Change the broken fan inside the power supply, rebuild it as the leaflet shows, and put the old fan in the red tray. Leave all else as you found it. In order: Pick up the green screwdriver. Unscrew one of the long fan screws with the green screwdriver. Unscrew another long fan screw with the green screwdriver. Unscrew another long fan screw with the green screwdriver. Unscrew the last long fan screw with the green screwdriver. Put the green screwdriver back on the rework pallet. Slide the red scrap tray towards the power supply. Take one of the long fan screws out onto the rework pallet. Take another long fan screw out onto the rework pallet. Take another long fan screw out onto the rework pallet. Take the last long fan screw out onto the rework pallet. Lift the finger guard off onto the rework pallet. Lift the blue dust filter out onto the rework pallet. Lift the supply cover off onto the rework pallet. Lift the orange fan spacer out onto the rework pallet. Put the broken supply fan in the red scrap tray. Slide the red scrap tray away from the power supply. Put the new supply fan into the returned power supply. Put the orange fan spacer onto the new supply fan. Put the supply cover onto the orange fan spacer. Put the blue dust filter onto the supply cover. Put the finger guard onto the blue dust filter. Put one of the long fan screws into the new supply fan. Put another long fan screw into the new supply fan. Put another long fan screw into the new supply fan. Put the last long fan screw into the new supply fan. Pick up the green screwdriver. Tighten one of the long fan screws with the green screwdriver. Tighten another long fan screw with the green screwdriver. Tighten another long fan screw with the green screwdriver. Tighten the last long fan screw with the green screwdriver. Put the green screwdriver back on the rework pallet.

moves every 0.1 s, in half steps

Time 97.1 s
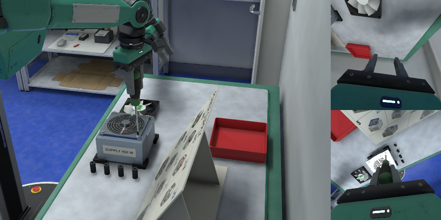C531 R480633503500600500457500410029e414556441 L505647591555582483530500595050e469593693

R498504499500392500500
R496502498500392500500
R496502498500390500500
R498502499500394500500e505520494
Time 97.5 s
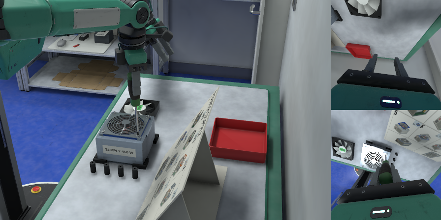C531 R480633502500600500537500407029e414561438 L505647591555582483530500595050e469593693

R498502499500394500500
R498502499498392499500
R498502499500392500500e504520495
R498502499500392500500
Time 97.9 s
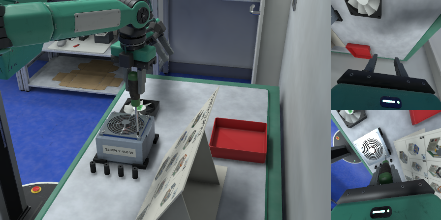C531 R480633502500600500593500463029e415564437 L505647591555582483530500595050e469593693

R498502499500392500500
R498502499500392500500e505516498
R497502501500394500500
R497502501498392499500
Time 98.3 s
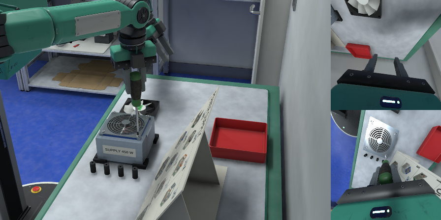C531 R480633502500600500594500534029e415568436 L505647591555582483530500595050e469593693

R497502501500392500500
R498502499500392500500e503516497
R497502501500394500500
R499502502500394500500
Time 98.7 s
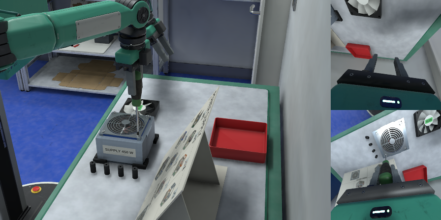C531 R480633502500600500539500592029e416571435 L505647591555582483530500595050e469593693

R499502502500400500500e506512501
R497502501500438500500
hold
R497502501500496500500
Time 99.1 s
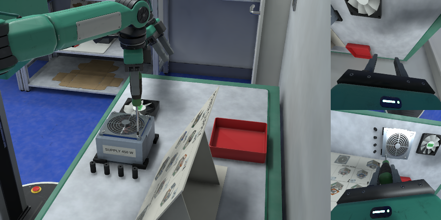C531 R480633503500600500492500600029e416572435 L505647591555582483530500595050e469593693

hold
hold
R498496499
R498490499502508501500
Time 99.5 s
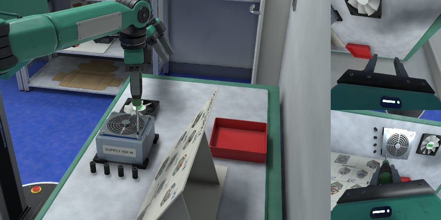C531 R481633503500600500492500600029e416572435 L505647591555582483530500595050e469593693

R498490499502546501500
R496494500500586500500
R496496500500604500500e498484504
R498496499501608498500
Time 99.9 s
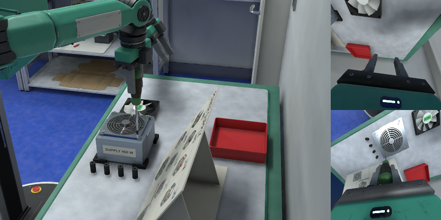C531 R480632502500600500554500584029e416570436 L505647591555582483530500595050e469593693

R498496499501608498500
R496498498502606501500e498486504
R496498498502608501500
R497498501500606500500
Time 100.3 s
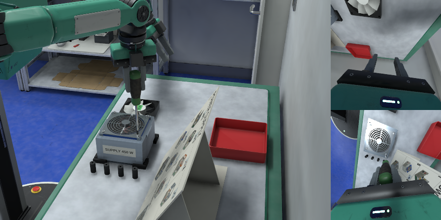C531 R480632502500600500598500518029e415567436 L505647591555582483530500595050e469593693

R497498501500606500500e501484507
R497498501501606498500
R496498500501606498500
R496498500502608501500e499482506
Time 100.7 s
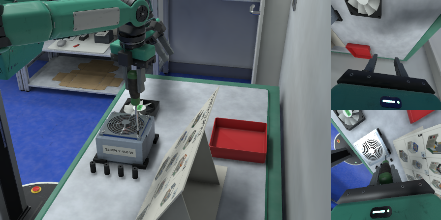C531 R480632502500600500580500441029e414564437 L505647591555582483530500595050e469593693

R497498501502608501500
R497496501500608500500
R497496503500606500500e501480512
R497498501500606500500
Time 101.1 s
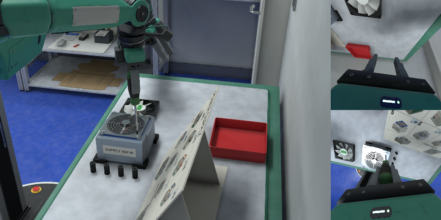C531 R480632502500600500522500402029e414559439 L505647591555582483530500595050e469593693

R497498501500608500500e501478512
R497498501502608501500
R499498502502606501500
R499498502500608500500e502474516
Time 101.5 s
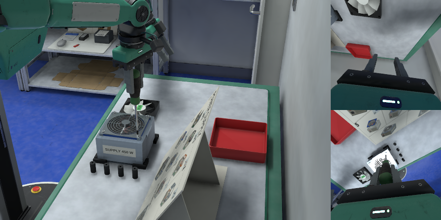C531 R480632502500600501435500424029e414555441 L505647591555582483530500595050e469593693

R497498501500606500500
R497496501500606500500
R499498502500608500500e503474519
R499498502500598500500
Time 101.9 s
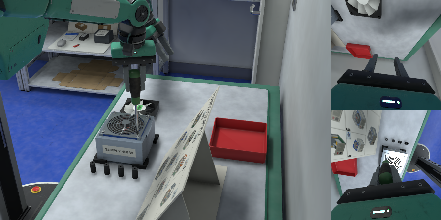C531 R480632503500600500400500495029e413549444 L505647591555582483530500595050e469593693

R498504499500560500500
R498508499500514500500
R498508499500458500500
R496504500500414500500
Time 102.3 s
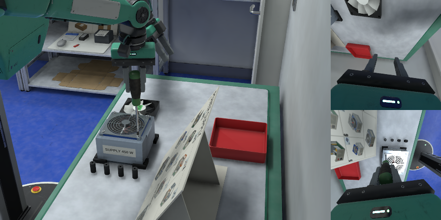C531 R480633503500600500401500490029e414548445 L505647591555582483530500595050e469593693

R496504498500396500500e505528485
R496504498500392500500
R496504498500390500500
R496504498500390500500e505526489
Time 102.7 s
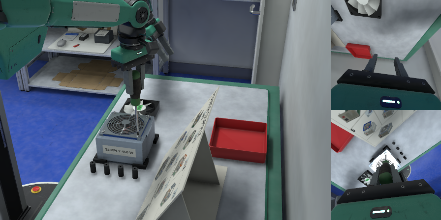C531 R480633503500600500431500427029e414554442 L505647591555582483530500595050e469593693

R496504498500390500500
R498504499500392500500
R498504499500390500500
R498504499500392500500e506524492
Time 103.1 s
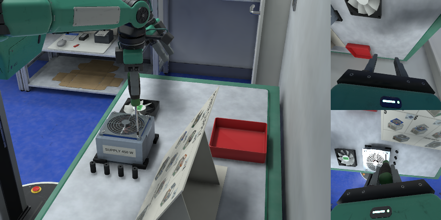C531 R480633502500600500517500401029e414559439 L505647591555582483530500595050e469593693

R496504498500392500500
R498504499500390500500
R498504499500390500500e506522496
R498504499500392500500
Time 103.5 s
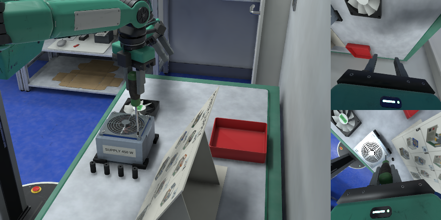C531 R480633502500600500583500445029e415563438 L505647591555582483530500595050e469593693

R498504499500392500500
R498504499500390500500e504520495
R498504499500390500500
R497504501500392500500
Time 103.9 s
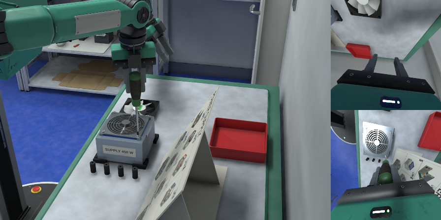C531 R480633502500600500599500513029e415567437 L505647591555582483530500595050e469593693

R497504501500390500500e507518499
R497504501500392500500
R497504501500390500500
R497504501500390500500e505518498
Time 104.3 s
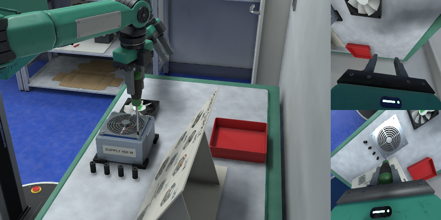C531 R481633502500600500549500587029e416570436 L505647591555582483530500595050e469593693

R497504501500390500500
R497504501500400500500
R497504501500436500500
hold
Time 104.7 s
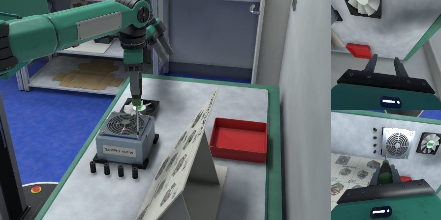C531 R481633503500600500493500600029e416573435 L505647591555582483530500595050e469593693

hold
hold
R498496499
R498490499502506501500
R498490499502544501500e500486504
